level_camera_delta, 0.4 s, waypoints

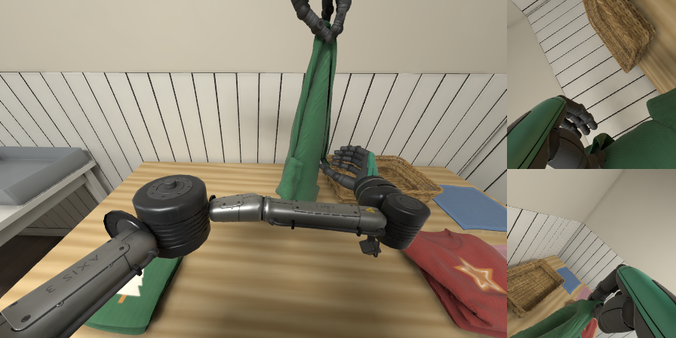R 123 -19 395, 36 93 7, 91 -37 21, 0, tips 5 54 117, 18 48 123, 4 61 128, -12 49 121, -27 51 109. L 206 249 378, -50 15 85, -86 0 -51, 32, tips 15 -24 124, 21 -70 125, 4 -70 125, -13 -70 122, -27 -72 109. Base. Head 0 29. Camera 527, 0 57 82, 100 0 0

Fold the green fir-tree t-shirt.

R500500500t514517491i501489495m501484492r500500500l500500500 L510500502501494500499t500500500i500500500m500500500r500500500l500500500 B500500500
